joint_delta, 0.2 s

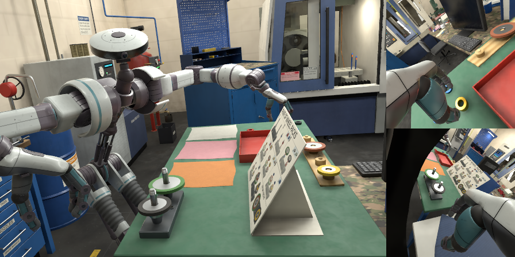R joints -11 94 54 80 127 -92 -73, 583 -656 227, 0 -1 -100, 32 95 -1, 58, tips 21 18 154, 30 97 155, 6 97 155. L joints 121 101 -93 113 70 -55 33, 585 638 80, 0 0 -100, -97 -25 0, 58, tips 22 -19 153, 30 -97 155, 6 -97 155. Torso joints 383. Base. Camera 1184 -946 546, -57 77 -28, 82 57 -11

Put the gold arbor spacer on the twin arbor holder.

R500500500500500500500501t500500500i500500500m500500500 L489496492501486515514496t500499500i500503500m500502500 B500500500
